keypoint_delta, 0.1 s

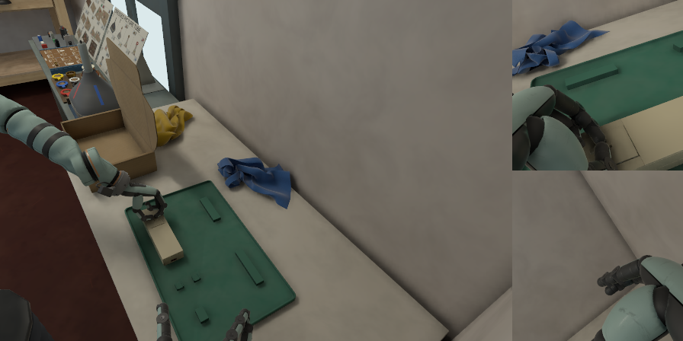R -35 388 182, 6 15 99, 100 1 -6, 81, tips 13 -10 103, 18 89 104, 3 90 105. L -213 646 548, 29 86 -42, -78 -4 -63, 0, tips 15 -32 90, 16 -44 92, 5 -37 56. Base. Camera 678, 5 64 76, 100 -7 0

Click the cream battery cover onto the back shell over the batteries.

R500500500 L500505499496499497503499502t500498499i500502499m500500500 B500500500
